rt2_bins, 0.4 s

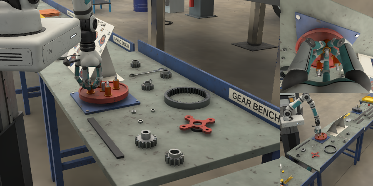R 110 434 73, 0 0 -100, 6 100 0, 19, tips 0 -17 145, 18 -6 145, 11 14 145, -10 14 145, -16 -6 144. Base. Camera 544 -899 584, -16 92 -37, 99 16 -2

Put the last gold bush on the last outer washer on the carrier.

0 128 128 128 128 128 128 212 128 123 129 134 126 129 131 133 130 125 132 129 122 126 130 128 128 128
